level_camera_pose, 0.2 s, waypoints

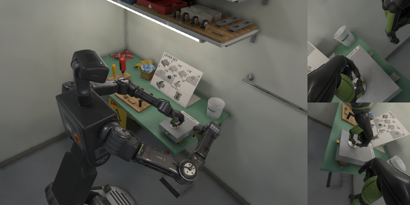R 292 1026 930, 0 100 1, -25 -1 97, 40, tips 15 9 125, 15 85 125, 6 44 74, -10 40 66, -21 39 59. L 193 1051 1071, 2 100 3, -85 3 -53, 0, tips 18 -35 107, 19 -54 108, 6 -44 67, -10 -42 59, -22 -40 54. Base. Camera 1147, 2 63 78, 100 -4 0
R573757482500600501475499597040t500500500i500500500m500500500r500500500l500500500 L548763518502600503415503447000t500500500i500500500m500500500r500500500l500500500 B500500500

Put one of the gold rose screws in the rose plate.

R573757482501600501475499597041 L548763518501600504415503447000t500497499i500503498m500500501
